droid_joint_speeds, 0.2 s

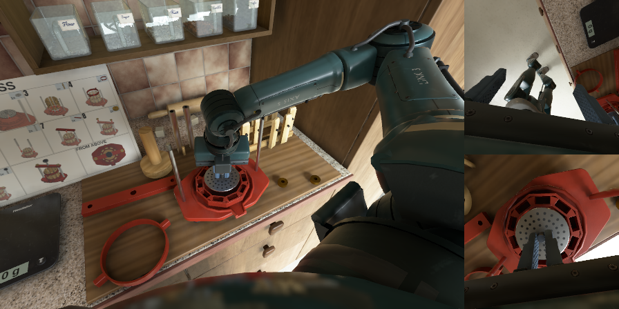R joints 100 60 -112 129 -107 78 -75, 386 -245 1004, 19 -10 -98, -55 -83 -2, 12. L joints 134 71 -94 127 -55 111 -78, 282 281 1244, 0 0 -100, 65 -76 0, 110. Torso joints 481. Base. Head -38 45. Camera 94 -50 1412, 56 -44 -70, -61 -79 0

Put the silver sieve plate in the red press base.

[-0.15, -0.03, -0.07, -0.04, -0.18, -0.11, 0.06, 1.00, 0.00, 0.01, 0.00, 0.00, 0.00, 0.00, 0.00, 0.00, 0.000, 0.000, 0.000, 0.00, 0.00, 0.00]
